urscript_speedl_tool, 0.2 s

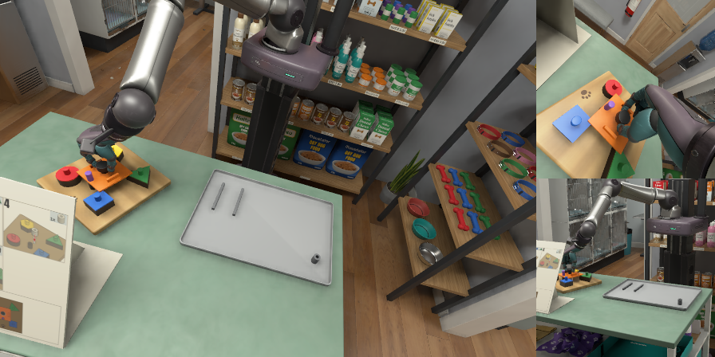R -310 555 486, 0 100 0, -95 0 32, 13, tips 13 28 124, 19 67 125, 7 45 69, -10 42 62, -22 40 55. Base. Camera 633, 15 72 68, 98 -21 0

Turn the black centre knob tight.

speedl(in_tool([0.000, 0.000, 0.000, 0.00, 0.00, 0.00]), a=5)
rq_move(255)
set_thumb([0.002, -0.022, 0.006])
set_index([-0.008, 0.025, 0.005])
set_middle([0.000, 0.000, 0.000])
set_ring([0.000, 0.000, 0.000])
set_little([0.000, 0.000, 0.000])
set_base([0.000, 0.000, 0.00])
